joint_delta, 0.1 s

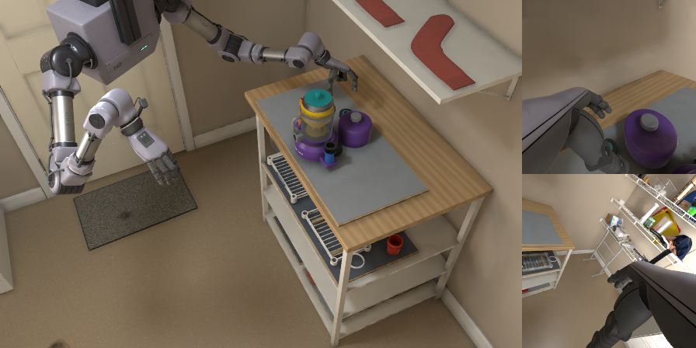R joints 33 37 127 -138 115 -156, 449 -260 365, 0 0 -100, 100 0 0, 96, tips 15 -12 123, 26 105 124, 5 106 125, -16 106 122, -40 102 103. L joints 20 32 84 15 -65 59, 603 525 173, 33 -24 -91, -60 -80 -1, 80, tips 15 1 124, 25 -94 125, 5 -94 125, -11 -40 66, -27 -37 59. Torso joints 613. Base. Camera 1317 -869 1464, -42 51 -75, 80 59 -4

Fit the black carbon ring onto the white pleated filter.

L508491397510591448501t500501500i500500500m500500500r500500500l500500500
